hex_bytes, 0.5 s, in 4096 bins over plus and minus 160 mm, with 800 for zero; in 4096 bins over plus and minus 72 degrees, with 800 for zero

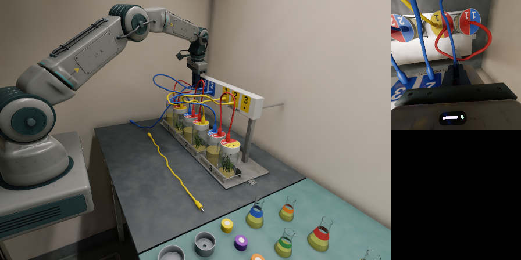R 16 251 1040, 1 98 19, -50 -16 85, 12. Base. Camera 495, 3 43 90, 100 -6 0

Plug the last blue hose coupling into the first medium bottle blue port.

7D77FE8117FF7F8800C0C7F6800802
